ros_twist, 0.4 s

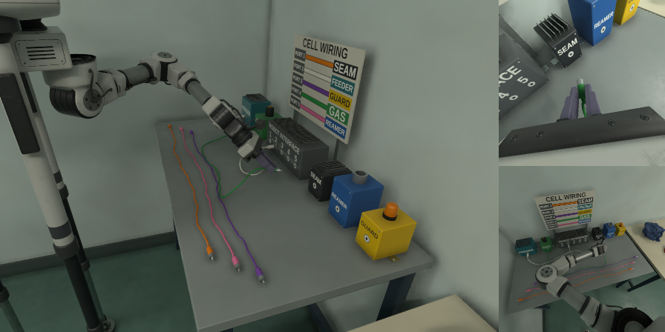R 727 -269 105, 53 -49 -69, -68 -73 1, 13. Base. Camera 190 -971 583, 48 74 -48, 85 -53 3

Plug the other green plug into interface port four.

twist: {linear: {x: 0.101, y: 0.215, z: -0.030}, angular: {x: -0.01, y: 0.00, z: 0.59}}
gripper: {position: 0.000}
cmd_vel: {linear: {x: 0.000, y: 0.000}, angular: {z: 0.000}}
